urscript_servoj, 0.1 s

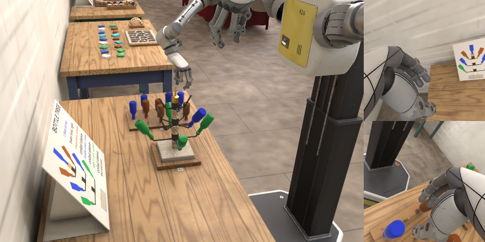R joints 56 79 -76 111 121 -62 -92, 465 -348 922, 3 -1 -100, -49 87 -2, 44, tips 14 21 134, 26 81 136, 7 81 136, -11 44 71. L joints 106 102 -77 109 -89 80 -120, 528 382 1345, 7 -16 -99, -91 -42 0, 39, tips 14 -23 134, 26 -78 136, 7 -78 136, -11 -43 71. Torso joints 811. Base. Camera 825 1168 1577, -20 -85 -48, -97 22 1
servoj([0.9731, 1.3832, -1.3304, 1.9316, 2.1092, -1.0760, -1.6053]) # right
rq_move(147) # right
set_thumb([0.014, 0.021, 0.134]) # right
set_index([0.026, 0.081, 0.136]) # right
set_middle([0.007, 0.081, 0.136]) # right
set_ring([-0.011, 0.044, 0.071]) # right
servoj([1.8435, 1.7726, -1.3480, 1.9062, -1.5584, 1.3891, -2.0890]) # left
rq_move(159) # left
set_thumb([0.014, -0.023, 0.134]) # left
set_index([0.026, -0.078, 0.136]) # left
set_middle([0.007, -0.078, 0.136]) # left
set_ring([-0.011, -0.043, 0.071]) # left
set_torso([0.811])
set_base([0.000, 0.000, 0.0000])

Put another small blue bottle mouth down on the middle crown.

servoj([0.9419, 1.3857, -1.3168, 1.8482, 2.1483, -1.1415, -1.7075]) # right
set_index([0.026, 0.080, 0.136]) # right
set_middle([0.007, 0.080, 0.135]) # right
set_ring([-0.011, 0.044, 0.070]) # right
servoj([1.8433, 1.7738, -1.3482, 1.9062, -1.5581, 1.3889, -2.0901]) # left
set_ring([-0.011, -0.044, 0.071]) # left
set_base([0.000, 0.000, 0.0002])
